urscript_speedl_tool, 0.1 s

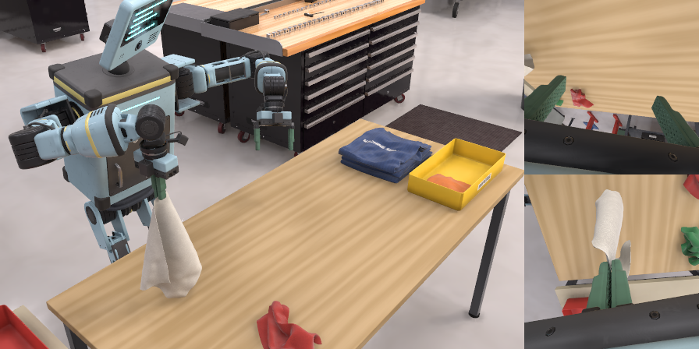R -285 758 1193, -1 100 1, 82 1 -57, 3. L 23 861 1641, -1 86 -51, 94 18 29, 110. Base. Camera 1138, -1 51 86, 100 2 0

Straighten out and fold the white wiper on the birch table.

speedl(in_tool([0.070, 0.000, -0.048, 0.00, 0.00, 0.69]), a=5) # right
rq_move(242) # right
speedl(in_tool([-0.001, -0.025, -0.002, 0.09, -0.08, 0.18]), a=5) # left
rq_move(0) # left
set_base([0.000, 0.000, 0.00])
